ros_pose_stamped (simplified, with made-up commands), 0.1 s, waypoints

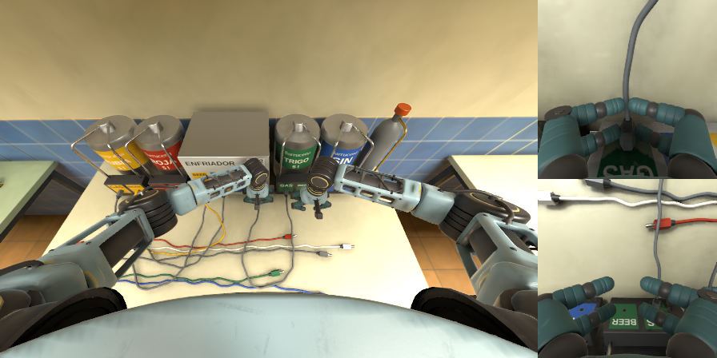R 409 -145 111, 4 0 -100, -4 100 0, 27, tips 19 -22 109, 19 21 109, -19 21 109, -19 -22 109. L 476 43 27, 4 0 -100, -1 100 0, 1, tips 19 8 109, 19 -9 108, -19 -14 108, -19 15 108. Base. Head 0 56. Camera 120 -1 716, 56 0 -83, 0 -100 0
right_pose: {position: {x: 0.4091, y: -0.1447, z: 0.1109}, orientation: {x: -0.018, y: 1.000, z: 0.000, w: 0.020}}
right_gripper: {position: 0.0270}
right_thumb: {thumb_x: 0.0186, thumb_y: -0.0217, thumb_z: 0.1093}
right_index: {index_x: 0.0186, index_y: 0.0215, index_z: 0.1089}
right_middle: {middle_x: -0.0186, middle_y: 0.0213, middle_z: 0.1090}
right_ring: {ring_x: -0.0186, ring_y: -0.0215, ring_z: 0.1091}
left_pose: {position: {x: 0.4760, y: 0.0430, z: 0.0273}, orientation: {x: -0.007, y: 1.000, z: 0.001, w: 0.021}}
left_gripper: {position: 0.0011}
left_thumb: {thumb_x: 0.0186, thumb_y: 0.0080, thumb_z: 0.1093}
left_index: {index_x: 0.0186, index_y: -0.0093, index_z: 0.1082}
left_middle: {middle_x: -0.0186, middle_y: -0.0142, middle_z: 0.1077}
left_ring: {ring_x: -0.0186, ring_y: 0.0152, ring_z: 0.1081}
base: {forward: 0.0000, left: 0.0000, turn_left: 0.000}
head: {pan: 0.000, tilt: 0.977}

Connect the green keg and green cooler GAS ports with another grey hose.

right_pose: {position: {x: 0.4107, y: -0.1448, z: 0.1100}, orientation: {x: -0.018, y: 1.000, z: 0.000, w: 0.019}}
right_gripper: {position: 0.0279}
right_thumb: {thumb_x: 0.0186, thumb_y: -0.0218, thumb_z: 0.1095}
right_index: {index_x: 0.0186, index_y: 0.0214, index_z: 0.1088}
right_middle: {middle_x: -0.0186, middle_y: 0.0211, middle_z: 0.1090}
right_ring: {ring_x: -0.0186, ring_y: -0.0220, ring_z: 0.1094}
left_pose: {position: {x: 0.4877, y: 0.0439, z: 0.0293}, orientation: {x: -0.011, y: 1.000, z: 0.001, w: 0.019}}
left_gripper: {position: 0.0000}
left_thumb: {thumb_x: 0.0186, thumb_y: -0.0067, thumb_z: 0.0957}
left_index: {index_x: 0.0186, index_y: 0.0114, index_z: 0.0885}
left_middle: {middle_x: -0.0186, middle_y: 0.0053, middle_z: 0.0899}
left_ring: {ring_x: -0.0186, ring_y: -0.0057, ring_z: 0.0892}
base: {forward: 0.0001, left: -0.0002, turn_left: 0.000}
head: {pan: -0.007, tilt: 0.963}
